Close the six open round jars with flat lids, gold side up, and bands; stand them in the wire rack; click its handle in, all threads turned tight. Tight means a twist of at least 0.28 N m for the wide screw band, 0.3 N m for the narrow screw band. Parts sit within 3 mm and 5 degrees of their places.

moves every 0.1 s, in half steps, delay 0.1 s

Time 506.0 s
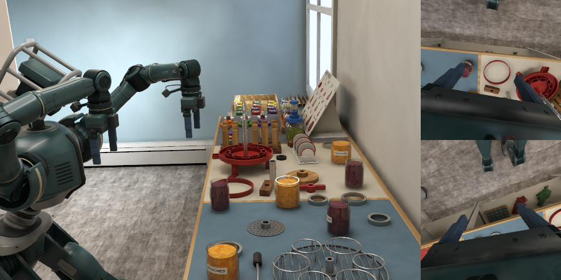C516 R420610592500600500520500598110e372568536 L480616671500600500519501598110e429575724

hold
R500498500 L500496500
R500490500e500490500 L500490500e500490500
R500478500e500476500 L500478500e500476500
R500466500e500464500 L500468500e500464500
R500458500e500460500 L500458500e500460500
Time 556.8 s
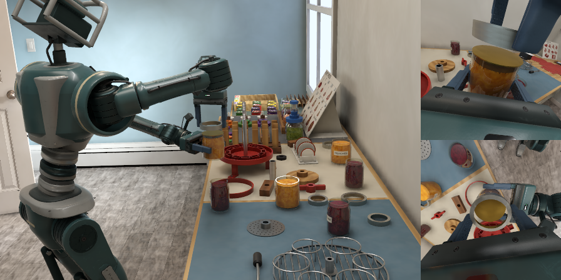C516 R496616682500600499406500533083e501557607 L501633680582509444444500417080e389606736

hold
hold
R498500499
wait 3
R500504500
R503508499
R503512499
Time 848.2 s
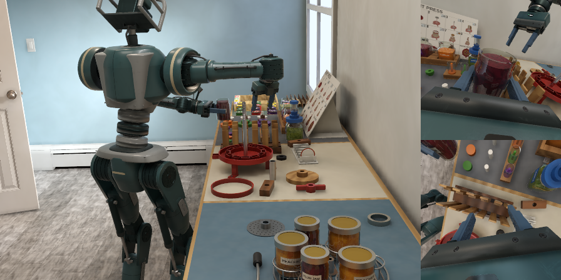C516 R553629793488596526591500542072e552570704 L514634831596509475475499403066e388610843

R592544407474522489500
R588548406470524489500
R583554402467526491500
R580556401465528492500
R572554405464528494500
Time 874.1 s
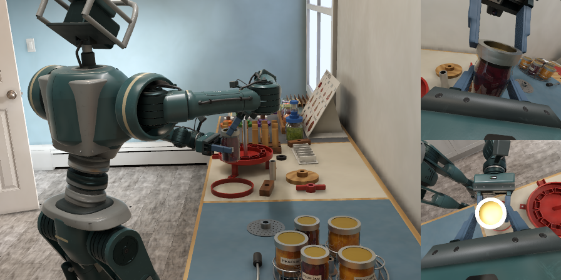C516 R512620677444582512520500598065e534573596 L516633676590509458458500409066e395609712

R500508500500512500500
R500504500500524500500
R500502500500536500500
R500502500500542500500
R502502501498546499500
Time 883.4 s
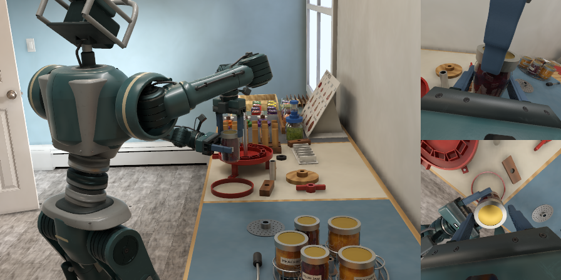C516 R512623677500600500585500448074e529555605 L516633676590509458458500409066e395608712

R498500499500386500500
R501500498500386500500
R500498500500386500500e501502498
R498500499500386500500
R498500499500386500500
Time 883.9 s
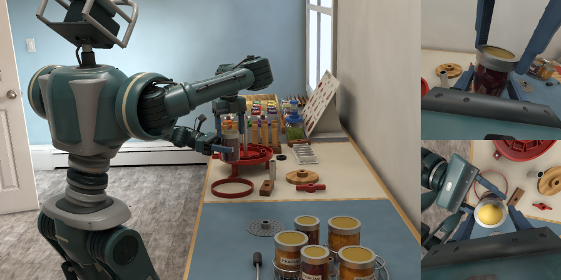C516 R512623677501600500588499548074e530557605 L516633676590509458458500409066e395608712

R500500500499386502500
R500500500499386502500
R500500500500386500500e500502500
R500500500500386500500
R500498500500386500500
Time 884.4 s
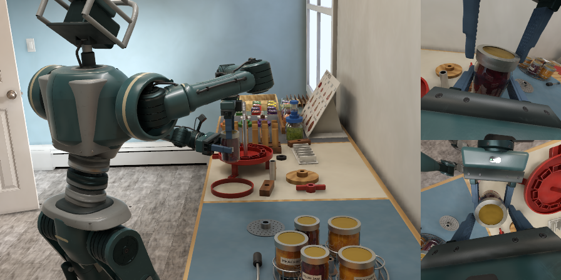C516 R512623677500600500503500600074e530559605 L516633676590509458458500409066e395608712

R498500499500390500500
R498500499500410500500
R500500500500434500486
R500500500500464500500
hold
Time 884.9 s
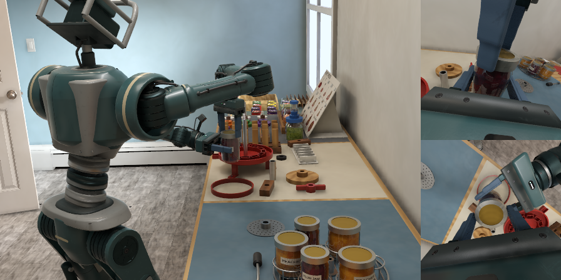C516 R512623677500600500430500572066e531561605 L516633676590509458458500409066e395608713

hold
R501500498500504500500
R500500500500522500492
R500500500500546500500
R500500500500574500500e498486499
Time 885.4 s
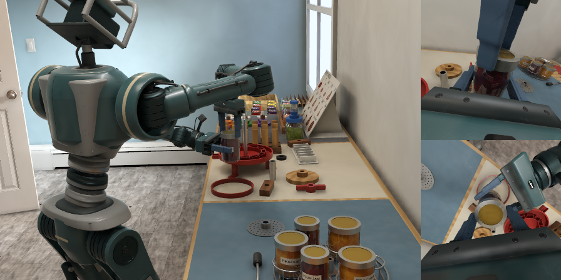C516 R512623677500600500437500578065e531562604 L516633676590509458458500409066e395608713

R500500500500596500500
R498500499500606500500
R500500500500608500500
R500500500500608500500
R500500500500608500500
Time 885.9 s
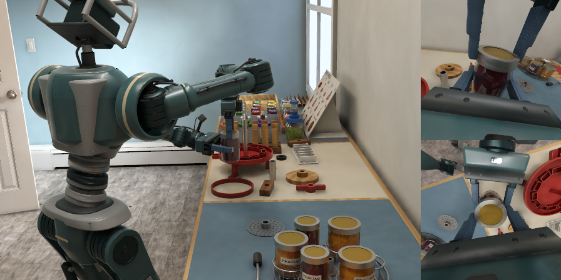C516 R512623677500600500521500598065e530559605 L516633676590509458458500409066e395608712

R500500500500608500500
R500500500501608498500
R500500500501610498500e497486501
R500500500500610500500
R500500500500608500500
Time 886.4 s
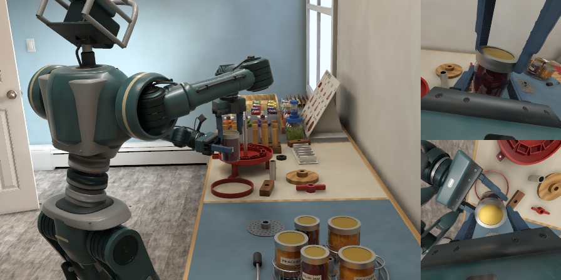C516 R511623677500600500593500536065e530558605 L516633676590509458458500409066e395609712

R501500498501608498500
R501500498501610498500
R501500498500610500500e496484501 L501498503500494500500
R501500498498596499500
R500500500498578499500 L499498502
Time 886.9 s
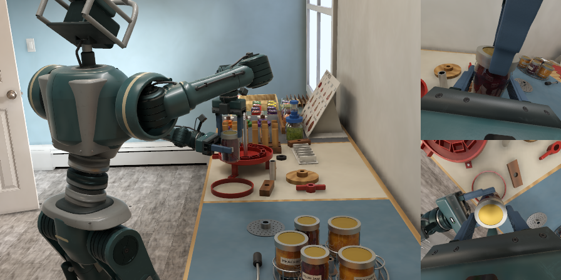C516 R511623676500600500584500445066e529555605 L516633676590509457457500410066e396608713

R501500498500560500500
R501500498501548498500
R501500498501534498500
R502500501498524499500
hold
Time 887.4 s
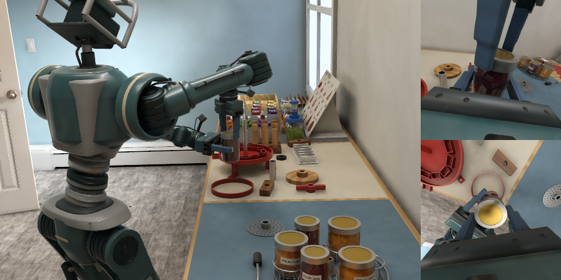C516 R511623676500600501554501416065e529554605 L516633676590509457457500410065e396608713

hold
R499500497500504500500
L499498502500496500500
hold
hold
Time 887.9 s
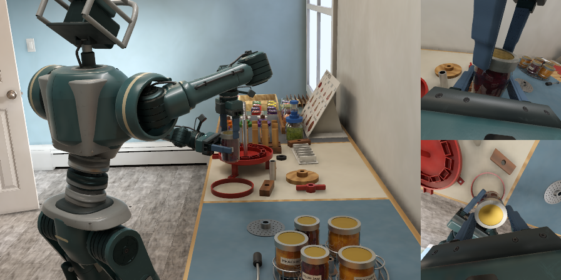C516 R511623677500600500551500414065e529554605 L516633676590510458457500409065e396608713

R500500500498502499515
hold
L500498500
hold
hold
